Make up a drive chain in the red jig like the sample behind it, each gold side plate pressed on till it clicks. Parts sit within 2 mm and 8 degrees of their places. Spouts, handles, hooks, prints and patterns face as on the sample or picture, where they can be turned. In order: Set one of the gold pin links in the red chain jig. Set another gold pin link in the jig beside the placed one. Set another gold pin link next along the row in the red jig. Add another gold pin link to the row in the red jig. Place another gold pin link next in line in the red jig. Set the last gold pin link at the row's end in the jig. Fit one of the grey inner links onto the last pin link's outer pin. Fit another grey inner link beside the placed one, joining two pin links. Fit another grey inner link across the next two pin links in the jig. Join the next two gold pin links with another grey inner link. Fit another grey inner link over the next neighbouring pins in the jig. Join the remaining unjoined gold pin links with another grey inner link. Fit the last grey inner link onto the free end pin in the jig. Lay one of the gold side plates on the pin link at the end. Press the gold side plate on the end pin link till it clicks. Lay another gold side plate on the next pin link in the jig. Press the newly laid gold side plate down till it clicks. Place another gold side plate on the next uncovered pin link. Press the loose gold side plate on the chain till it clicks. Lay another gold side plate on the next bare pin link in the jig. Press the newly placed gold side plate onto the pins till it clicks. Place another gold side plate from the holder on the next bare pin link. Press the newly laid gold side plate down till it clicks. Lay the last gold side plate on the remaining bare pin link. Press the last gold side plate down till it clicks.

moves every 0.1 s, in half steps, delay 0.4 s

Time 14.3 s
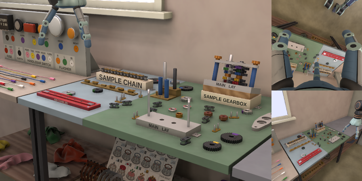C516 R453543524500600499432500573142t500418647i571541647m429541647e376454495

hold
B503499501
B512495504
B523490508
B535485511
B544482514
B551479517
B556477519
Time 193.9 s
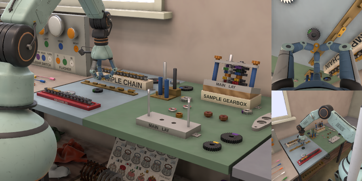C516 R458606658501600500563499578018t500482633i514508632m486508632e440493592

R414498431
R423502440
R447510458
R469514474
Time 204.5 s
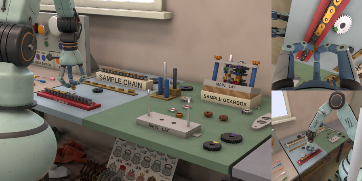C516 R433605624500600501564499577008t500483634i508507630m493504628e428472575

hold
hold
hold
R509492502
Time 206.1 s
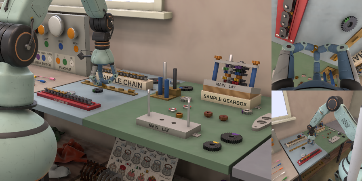C516 R466606631499600500564501577008t500483633i508507630m493505628e442478577

R512534504
R500516500
hold
R500500500
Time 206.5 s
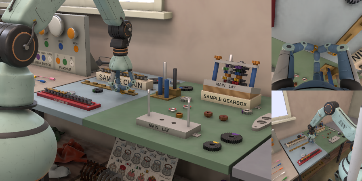C516 R482614634499600499564501577008t500483633i508507630m493505628e451488582

hold
hold
R500506500
R500510500
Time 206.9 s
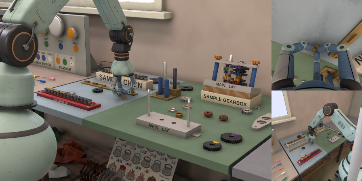C516 R483617634500600500564500577008t500483633i508507630m493505628e453491584

R500508500
hold
hold
Rt500507495i499496499
Rt500502498i500498500
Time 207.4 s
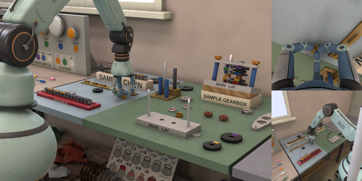C516 R483618634500600500564500577008t500483633i508507630m493505628e453492584

Rt500499500i501500500m499501500
Rt500497500i503501500m497502500
Rt500495500i505503500m495503501
Rt500493499i511505501m491505503
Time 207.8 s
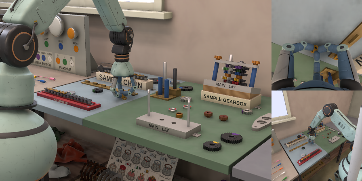C516 R483619634500600500564500577008t500483633i508507630m493505628e453492584

Rt500496500i509504502m491505504
Rt500498499m493504503
Ri503501501m496502502
Rm497501502
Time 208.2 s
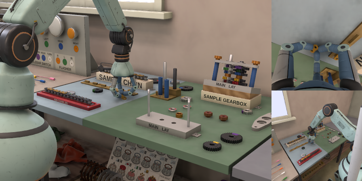C516 R483619634500600500564500577014t500480634i511508630m490506628e453492584

hold
Rt500501500
R500496500
R500490500
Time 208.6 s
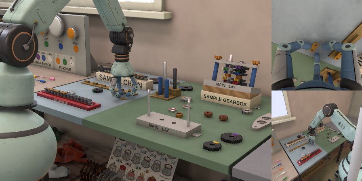C516 R483619634500600500564500577030t500476632i519512632m481511632e453492584

R500482500
R500476500
R500476500
R500484500
R500492500
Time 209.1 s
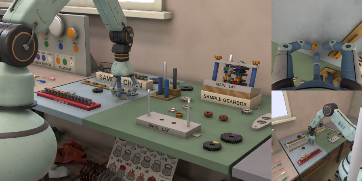C516 R483618634500600500564500577030t500477632i520512632m480511633e453491584

hold
hold
hold
hold
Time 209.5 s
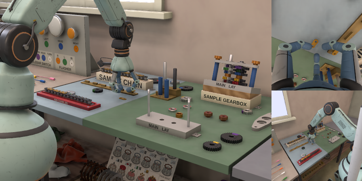C516 R483613634500600500564500577030t500477632i520512632m480511633e452489582

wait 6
R500488500
R500480500500502500500
R501492496500506500500
R502512491500510500500
R503522492
